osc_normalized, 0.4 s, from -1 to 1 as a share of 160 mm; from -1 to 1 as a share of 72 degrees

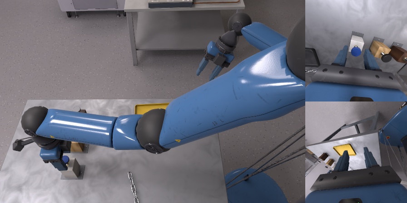R 449 -35 136, 15 43 -89, -75 -54 -39, 46. L 521 550 110, 0 0 -100, 78 -63 0, 50. Base. Camera 30 555 896, 48 -37 -80, -65 -76 -4

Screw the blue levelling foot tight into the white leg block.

[0.000, 0.000, 0.000, 0.000, 0.000, 0.000, 0.02, -0.008, -0.007, 0.135, 0.009, -0.015, 0.001, -0.06, 0.000, 0.000, 0.000]
